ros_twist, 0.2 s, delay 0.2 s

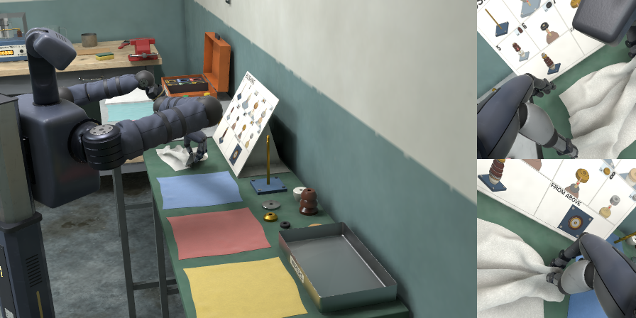R 568 -56 41, 2 6 -100, 72 -70 -3, 0, tips 16 37 125, 22 51 126, 8 50 125, -12 47 122, -28 49 109. L 644 113 87, -3 -7 -100, -81 58 -2, 96, tips 15 12 123, 21 -106 124, 4 -106 125, -13 -106 121, -28 -104 103. Base. Camera -839 -1511 843, 69 62 -37, 66 -75 -2

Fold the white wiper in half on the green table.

right_twist: {linear: {x: 0.014, y: -0.012, z: 0.061}, angular: {x: -0.04, y: -0.02, z: 0.08}}
right_gripper: {position: 0.000}
right_thumb: {thumb_x: 0.000, thumb_y: 0.000, thumb_z: 0.000}
right_index: {index_x: 0.000, index_y: 0.000, index_z: 0.000}
right_middle: {middle_x: 0.000, middle_y: 0.000, middle_z: 0.000}
right_ring: {ring_x: 0.000, ring_y: 0.000, ring_z: 0.000}
right_little: {little_x: 0.000, little_y: 0.000, little_z: 0.000}
left_twist: {linear: {x: 0.000, y: 0.000, z: 0.000}, angular: {x: 0.00, y: 0.00, z: 0.00}}
left_gripper: {position: 0.096}
left_thumb: {thumb_x: 0.000, thumb_y: 0.000, thumb_z: 0.000}
left_index: {index_x: 0.000, index_y: 0.000, index_z: 0.000}
left_middle: {middle_x: 0.000, middle_y: 0.000, middle_z: 0.000}
left_ring: {ring_x: 0.000, ring_y: 0.000, ring_z: 0.000}
left_little: {little_x: 0.000, little_y: 0.000, little_z: 0.000}
cmd_vel: {linear: {x: 0.000, y: 0.000}, angular: {z: 0.00}}
